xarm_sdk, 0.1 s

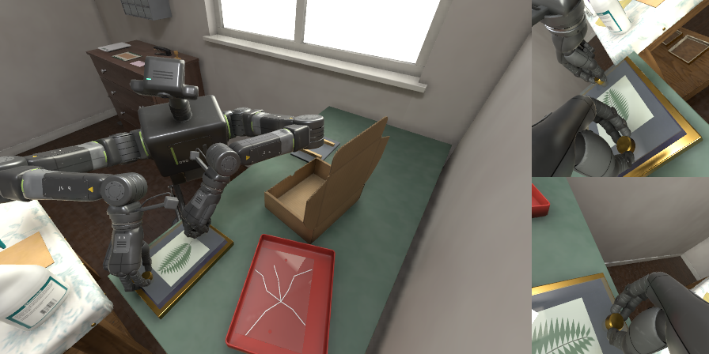R 568 -201 31, 0 0 -100, 92 -40 0, 16, tips 15 31 124, 24 62 125, 6 62 125, -10 42 57, -22 41 52. L 485 -47 30, -1 0 -100, -44 90 0, 16, tips 15 -30 124, 25 -61 125, 7 -61 125, -10 -41 57, -21 -40 52. Base. Camera 934 -32 605, -67 28 -68, 40 92 -1
right.set_servo_cartesian([568.4, -201.3, 30.9, 180.0, 0.0, 66.4])
right.set_gripper_position(143)
right.move_thumb(14.7, 31.0, 124.3)
right.move_index(23.7, 62.3, 125.1)
right.move_middle(6.1, 62.1, 124.7)
right.move_ring(-9.8, 41.6, 57.1)
right.move_little(-21.6, 41.1, 51.8)
left.set_servo_cartesian([485.2, -46.6, 29.5, 179.8, -0.4, -153.8])
left.set_gripper_position(141)
left.move_thumb(15.3, -30.5, 124.1)
left.move_index(24.7, -61.3, 124.9)
left.move_middle(6.9, -61.5, 124.7)
left.move_ring(-9.7, -41.1, 57.4)
left.move_little(-21.2, -40.3, 52.3)
base.move(0.0, 0.0, 0.0)

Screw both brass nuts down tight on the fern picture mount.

right.set_servo_cartesian([568.8, -201.3, 31.6, 180.0, 0.0, 51.4])
right.set_gripper_position(13)
right.move_thumb(18.5, 59.1, 113.3)
right.move_index(21.6, 49.3, 120.5)
right.move_middle(5.6, 49.3, 119.1)
right.move_ring(-10.6, 42.3, 56.5)
right.move_little(-21.3, 40.9, 51.9)
left.set_servo_cartesian([484.6, -45.8, 30.4, 179.7, -0.4, -168.3])
left.set_gripper_position(11)
left.move_thumb(17.6, -57.5, 113.4)
left.move_index(21.9, -48.1, 120.1)
left.move_middle(5.5, -48.9, 118.8)
left.move_ring(-10.5, -41.7, 56.0)
left.move_little(-21.1, -41.0, 51.8)
